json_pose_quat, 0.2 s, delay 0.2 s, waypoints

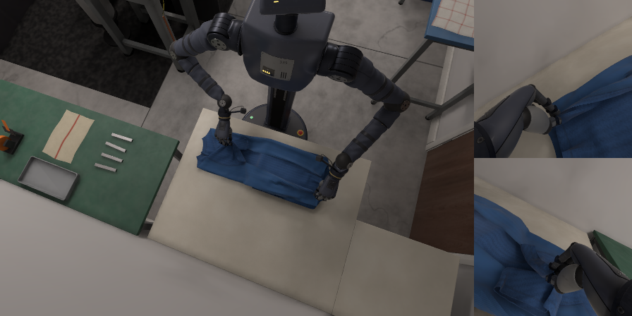R 332 -153 860, 22 26 -94, 97 1 23, 0, tips 15 39 124, 22 51 126, 4 48 126, -13 47 121, -28 49 110. L 440 340 873, 23 -17 -96, -97 -1 -23, 0, tips 17 -36 125, 22 -52 126, 9 -51 127, -13 -47 122, -28 -49 109. Base. Camera 700 133 2196, -22 -16 -96, -35 93 -8
{"right": {"position": [0.332, -0.153, 0.860], "rotation": [0.010, -0.681, -0.711, -0.172], "gripper": 0.000, "thumb": [0.015, 0.039, 0.124], "index": [0.022, 0.051, 0.126], "middle": [0.004, 0.048, 0.126], "ring": [-0.013, 0.047, 0.121], "little": [-0.028, 0.049, 0.110]}, "left": {"position": [0.440, 0.340, 0.873], "rotation": [0.023, -0.698, 0.702, -0.141], "gripper": 0.000, "thumb": [0.017, -0.036, 0.125], "index": [0.022, -0.052, 0.126], "middle": [0.009, -0.051, 0.127], "ring": [-0.013, -0.047, 0.122], "little": [-0.028, -0.049, 0.109]}, "base": [0.000, 0.000, 0.000]}

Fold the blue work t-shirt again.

{"right": {"position": [0.331, -0.152, 0.857], "rotation": [0.007, -0.681, -0.712, -0.172], "thumb": [0.020, 0.071, 0.106], "index": [0.019, 0.031, 0.116], "middle": [0.006, 0.037, 0.119], "ring": [-0.013, 0.048, 0.122], "little": [-0.027, 0.050, 0.110]}, "left": {"position": [0.440, 0.339, 0.872], "rotation": [0.023, -0.698, 0.702, -0.143], "thumb": [0.020, -0.075, 0.105], "index": [0.018, -0.029, 0.115], "middle": [0.004, -0.038, 0.120], "ring": [-0.013, -0.048, 0.122]}}
